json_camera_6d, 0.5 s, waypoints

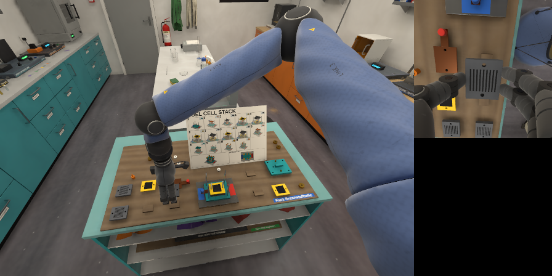R -148 210 707, -1 74 68, 14 67 -73, 51, tips 0 -37 176, 15 37 178, -15 37 178. Base. Head -4 42. Camera 755, 0 -74 -67
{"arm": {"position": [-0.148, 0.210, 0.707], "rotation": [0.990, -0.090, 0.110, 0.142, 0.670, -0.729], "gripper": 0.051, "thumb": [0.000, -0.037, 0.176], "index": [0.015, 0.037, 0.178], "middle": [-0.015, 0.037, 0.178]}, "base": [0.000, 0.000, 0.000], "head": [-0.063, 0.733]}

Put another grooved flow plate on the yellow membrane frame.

{"arm": {"position": [0.036, 0.138, 0.708], "rotation": [0.990, -0.095, 0.106, 0.142, 0.666, -0.732], "gripper": 0.036, "thumb": [0.000, -0.027, 0.174], "index": [0.015, 0.029, 0.177], "middle": [-0.015, 0.029, 0.177]}, "base": [0.000, 0.000, 0.000], "head": [-0.066, 0.733]}
